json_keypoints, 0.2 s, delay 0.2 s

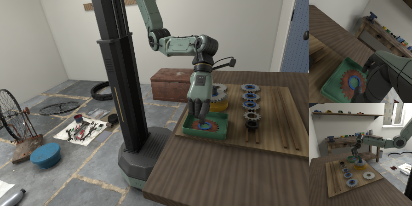R 511 -467 903, 1 0 -100, -2 -100 0, 29, tips 22 23 129, 22 90 131, 8 52 90, -13 48 80. Base. Camera 598 -1046 1298, -38 79 -48, 92 37 -12
{"arm": {"points": [510.8, -467.2, 1023.3, 512.0, -442.6, 903.3, 510.8, -492.0, 903.3], "thumb": [21.8, 22.7, 128.6], "index": [21.8, 90.1, 130.8], "middle": [7.9, 52.4, 89.5], "ring": [-13.4, 48.4, 79.6]}, "base": [0.0, 0.0, 0.000]}

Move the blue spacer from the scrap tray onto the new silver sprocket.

{"arm": {"points": [511.3, -467.3, 1020.9, 519.2, -443.7, 900.9, 503.9, -490.8, 900.8], "thumb": [21.6, 22.5, 129.2], "index": [21.7, 90.3, 130.6], "middle": [8.3, 52.1, 89.8], "ring": [-13.4, 47.9, 79.1]}}
